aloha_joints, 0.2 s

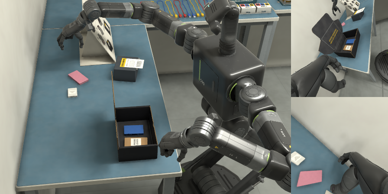R joints 99 76 -79 84 70 -70 20, 531 -548 172, 2 -12 -99, 97 -23 4, 74, tips 15 2 124, 24 91 125, 6 91 125, -10 40 67, -21 39 60. L joints 83 81 -60 122 110 -72 -18, 369 267 167, -1 1 -100, -50 87 1, 30, tips 15 -24 124, 24 -70 125, 6 -69 125, -10 -40 66, -22 -40 59. Torso joints 249. Base. Camera 810 1044 1175, -30 -71 -64, -92 38 1
[1.457, 1.407, -1.048, 2.128, 1.919, -1.260, -0.313, 0.31, 0.015, -0.024, 0.124, 0.024, -0.070, 0.125, 0.006, -0.069, 0.125, -0.010, -0.040, 0.066, -0.022, -0.040, 0.059, 1.726, 1.328, -1.386, 1.470, 1.219, -1.219, 0.355, 0.77, 0.015, 0.002, 0.124, 0.024, 0.091, 0.125, 0.006, 0.091, 0.125, -0.010, 0.040, 0.067, -0.021, 0.039, 0.060, 0.249, 0.000, 0.000, 0.000]

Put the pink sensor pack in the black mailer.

[1.457, 1.407, -1.048, 2.129, 1.919, -1.260, -0.313, 0.32, 0.015, -0.024, 0.124, 0.024, -0.070, 0.125, 0.006, -0.069, 0.125, -0.010, -0.041, 0.067, -0.021, -0.040, 0.059, 1.688, 1.355, -1.382, 1.491, 1.300, -1.143, 0.187, 0.77, 0.015, 0.002, 0.124, 0.024, 0.091, 0.125, 0.006, 0.092, 0.125, -0.010, 0.040, 0.067, -0.021, 0.039, 0.060, 0.249, 0.000, 0.000, 0.000]
